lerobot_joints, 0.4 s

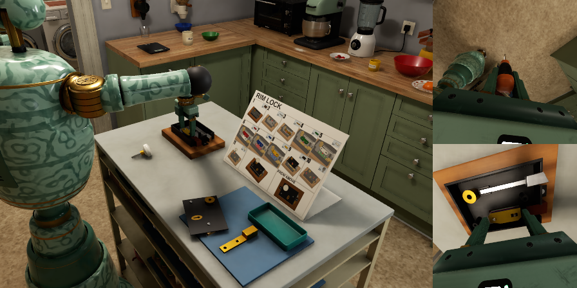R joints 100 51 -116 95 -111 80 -130, 484 -302 71, 1 1 -100, -49 -87 -1, 71. L joints -23 104 35 92 143 -117 144, 402 515 274, 0 -1 -100, 100 8 0, 28. Torso joints 388. Base. Camera -669 -955 797, 78 35 -52, 41 -91 0
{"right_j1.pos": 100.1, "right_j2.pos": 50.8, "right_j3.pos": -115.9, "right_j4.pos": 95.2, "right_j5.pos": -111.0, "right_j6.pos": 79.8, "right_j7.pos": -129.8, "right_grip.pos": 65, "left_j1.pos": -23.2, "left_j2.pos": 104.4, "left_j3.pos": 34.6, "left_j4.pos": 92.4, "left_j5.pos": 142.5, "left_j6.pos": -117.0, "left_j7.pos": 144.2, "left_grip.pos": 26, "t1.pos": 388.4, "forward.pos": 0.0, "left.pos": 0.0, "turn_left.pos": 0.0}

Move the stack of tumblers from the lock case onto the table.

{"right_j1.pos": 99.7, "right_j2.pos": 50.6, "right_j3.pos": -115.8, "right_j4.pos": 94.9, "right_j5.pos": -111.1, "right_j6.pos": 79.4, "right_j7.pos": -129.7, "right_grip.pos": 65, "left_j1.pos": -23.2, "left_j2.pos": 104.5, "left_j3.pos": 34.6, "left_j4.pos": 92.4, "left_j5.pos": 142.6, "left_j6.pos": -117.0, "left_j7.pos": 144.2, "left_grip.pos": 0, "t1.pos": 388.4, "forward.pos": 0.0, "left.pos": 0.0, "turn_left.pos": 0.0}
